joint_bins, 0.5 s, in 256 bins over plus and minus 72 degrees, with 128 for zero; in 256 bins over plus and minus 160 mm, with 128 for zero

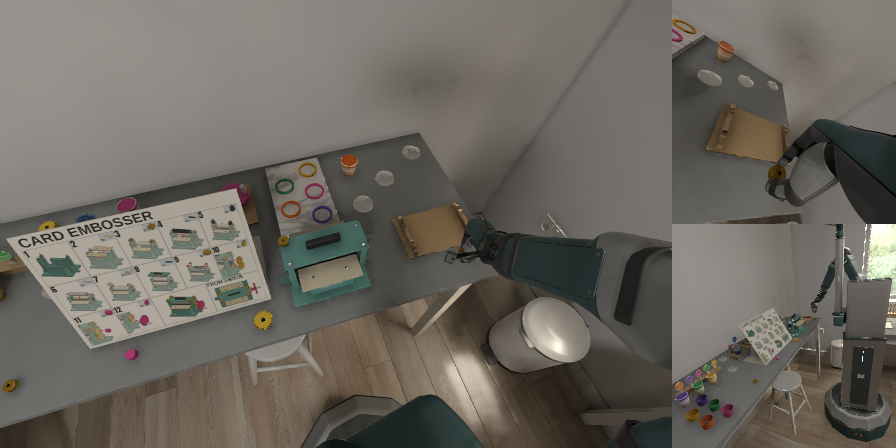R joints -50 26 122 -5 0, 383 404 965, 0 0 -100, 65 76 0, 10, tips 16 28 124, 15 62 125, 6 44 63. Torso joints 681. Base. Head 64 58. Camera -30 235 1618, 23 48 -85, 90 -43 0

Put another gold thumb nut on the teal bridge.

109 118 123 143 129 0 128 128 128 128 128 128 128 128 128 128 128 128 128 128 128
